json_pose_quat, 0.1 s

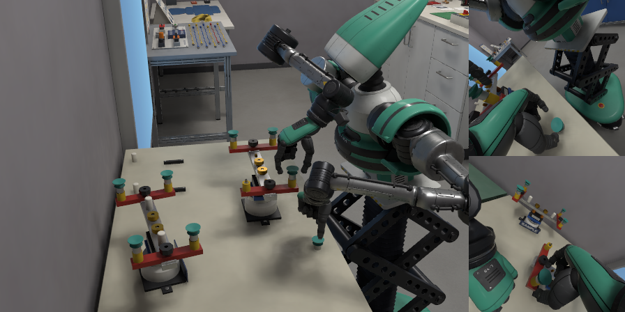R 363 154 197, 3 -1 -100, 98 -17 4, 29, tips 15 17 124, 15 78 126, 6 44 69, -10 41 61, -22 39 55. L 320 240 68, 0 0 -100, 34 94 0, 29, tips 15 -16 124, 15 -77 125, 7 -43 74, -10 -40 66, -21 -39 59. Base. Camera 788 1196 786, -23 -87 -44, -96 27 -3
{"right": {"position": [0.363, 0.154, 0.197], "rotation": [0.015, 0.765, 0.644, 0.009], "gripper": 0.029, "thumb": [0.015, 0.017, 0.124], "index": [0.015, 0.078, 0.126], "middle": [0.006, 0.044, 0.069], "ring": [-0.010, 0.041, 0.061], "little": [-0.022, 0.039, 0.055]}, "left": {"position": [0.320, 0.240, 0.068], "rotation": [0.002, -0.171, -0.985, 0.001], "gripper": 0.029, "thumb": [0.015, -0.016, 0.124], "index": [0.015, -0.077, 0.125], "middle": [0.007, -0.043, 0.074], "ring": [-0.010, -0.040, 0.066], "little": [-0.021, -0.039, 0.059]}, "base": [0.000, 0.000, 0.000]}

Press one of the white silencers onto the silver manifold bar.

{"right": {"position": [0.365, 0.151, 0.213], "gripper": 0.028, "thumb": [0.015, 0.016, 0.124], "index": [0.015, 0.077, 0.126], "middle": [0.006, 0.043, 0.074], "ring": [-0.010, 0.041, 0.062], "little": [-0.021, 0.039, 0.057]}, "left": {"rotation": [0.002, -0.170, -0.985, 0.002], "thumb": [0.016, -0.016, 0.124], "little": [-0.021, -0.040, 0.059]}}
